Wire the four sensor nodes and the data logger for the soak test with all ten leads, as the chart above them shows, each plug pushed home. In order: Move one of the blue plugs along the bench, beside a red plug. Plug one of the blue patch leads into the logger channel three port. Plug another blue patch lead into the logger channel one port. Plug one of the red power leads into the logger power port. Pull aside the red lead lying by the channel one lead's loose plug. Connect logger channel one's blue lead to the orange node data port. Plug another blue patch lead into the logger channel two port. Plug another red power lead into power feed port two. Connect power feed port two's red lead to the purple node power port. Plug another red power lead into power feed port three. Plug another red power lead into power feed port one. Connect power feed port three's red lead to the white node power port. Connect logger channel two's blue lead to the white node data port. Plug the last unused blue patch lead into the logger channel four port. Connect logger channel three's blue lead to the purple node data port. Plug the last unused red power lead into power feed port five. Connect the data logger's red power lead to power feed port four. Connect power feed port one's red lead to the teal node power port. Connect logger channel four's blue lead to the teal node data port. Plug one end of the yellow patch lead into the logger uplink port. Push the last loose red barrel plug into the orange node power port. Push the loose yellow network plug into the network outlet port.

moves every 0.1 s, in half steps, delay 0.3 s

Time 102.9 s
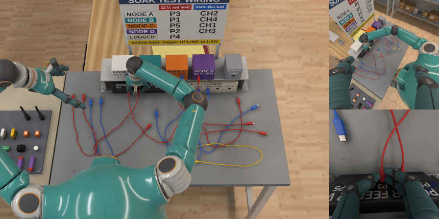C560 R464878491497599510400497497006t500484645i512507647m488507646e526825441 L426752414555578531549501413126t500575645i512426647m488426647e343761389

R502500499t500494499i500510499m500511499
R504502495501498497500t500495500i500510500m500512500
R506506491501494494500t500499500m500511500
Rt500503501m500504501
R502502496501498497500i500501500m500499500
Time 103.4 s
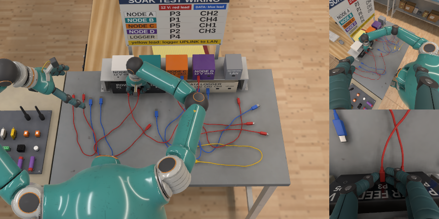C560 R464878491497599511400497497016t500479645i512512646m488512646e527825441 L426752414555578531549501413126t500575645i512426647m488426647e343761389

hold
hold
Rt500504500i500496500m500496500
Rt500505500i500495500m500496500
Rt500505500i500495500m500496500
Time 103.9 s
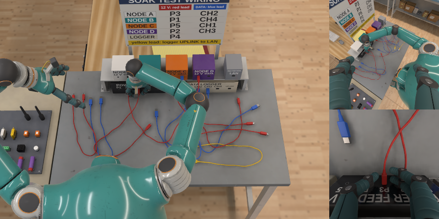C560 R465879489500599512400500494023t500480646i512519647m488520646e527825441 L426752414555578531549501413126t500575645i512426647m488426647e343761389

Rt500505500i500495500m500495500
Rt500505500i500495500
Rt500505500i500495500m500496500
Rt500500499i500495500m500495500
Rt500506497i500496498m500496498
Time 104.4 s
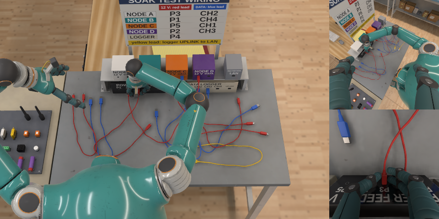C560 R465879489500599512400500494010t500486646i512513647m488514646e527825441 L426752414555578531549501413126t500575645i512426647m488426647e343761389

Rt500516492i500489494m500490495
Rt500525487i500483491m500484492
Rt500526485i500480490m500481491
hold
Rt500525486
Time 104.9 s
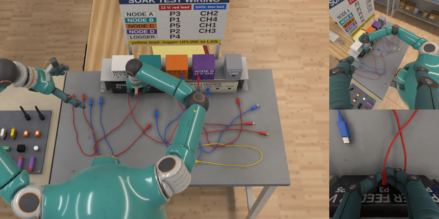C560 R465879489500599511400500494005t500489645i512510646m488512646e527825441 L426752414555578531549501413126t500575645i512426647m488426647e342761389

R498498501
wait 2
R499498506
R498498508
R498498511
R500498514
R499498517
R498498520
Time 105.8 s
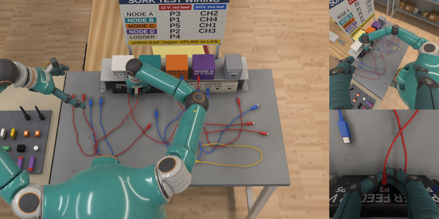C560 R465879490500599511400500494005t500489645i512510646m488512646e527825441 L426752414555578531549501413126t500575645i512426647m488426647e343761389

hold
hold
hold
R500498514t500522488i500483492m500484493
R499498510t500510495i500494497m500493497
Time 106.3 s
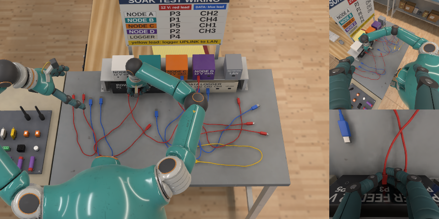C560 R465879490500599510400500494005t500489645i512510646m488512646e526825441 L426752413555578532549501413126t500575645i512426647m488426647e343761389

R499496506t500495500i500506500m500505500
R499496503t500489501i500510501m500509501
R499492498t500489501i500510501m500509501
R500488493
R500474486t500498500i500502500m500502500
R501464476
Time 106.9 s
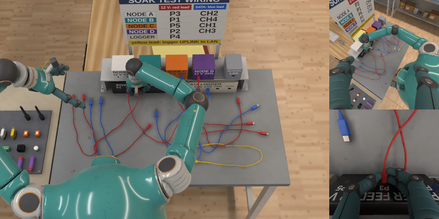C560 R465878490499599512400500494014t500485645i512515646m488515646e527824441 L426752414555578531549501413126t500575645i512426647m488426647e342761389

R503466456
R503474437
R502486421
R502494416
R502500432
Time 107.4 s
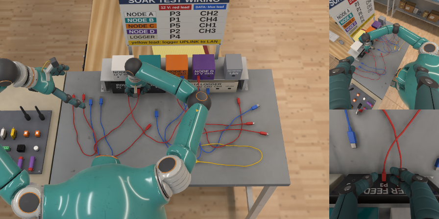C560 R465871484499599512400500494026t500478646i512521647m488521647e530822441 L426752414555578531549501413126t500575645i512426647m488426647e342761389

R501500452
R499500477
R500500493
hold
hold
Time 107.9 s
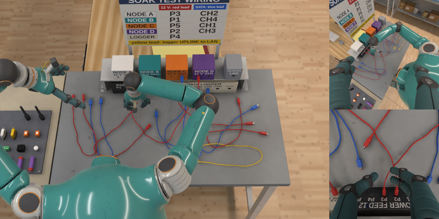C560 R465870466499599512400500494026t500478646i512521647m488521647e537822438 L426752414555578531549501413126t500575645i512426647m488426647e342761389

hold
B499500505
B498501518
R500500500 B497503535
B496504551
B496504559
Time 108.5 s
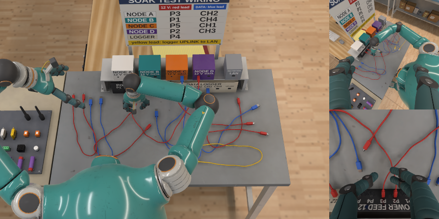C560 R464870465499599512400500493026t500478646i512521647m488521647e536822438 L425752414554578532550501414126t500575645i512426647m488426647e342761388

B496504561
B496504556
B496503545
B497502528
hold
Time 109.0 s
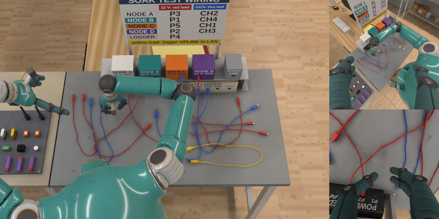C560 R437870463497599511404500473026t500478646i512521647m488521647e516822450 L410752405547578542567501425126t500575645i512426647m488426647e334761365

hold
hold
hold
hold
R485500514500504500500
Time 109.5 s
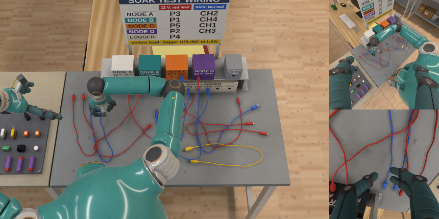C560 R429870461496599511406500466026t500478646i512521647m488521647e505822455 L405752401544578545572501430126t500575645i512426647m488426647e332761353

R470500531498508501500
R451502550496512500500
R438502563496516500500
R427502572497518502500
R420502579497520502500
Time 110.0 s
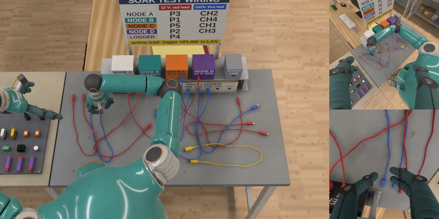C560 R424870466496599510404500470026t500478646i512521647m488521647e502822455 L405752401544578545572501430126t500575645i512426647m488426647e332761354

R427504575497518502500
R438506563498516504500
R455508545499512503500
R470508531501508502500
R485506517
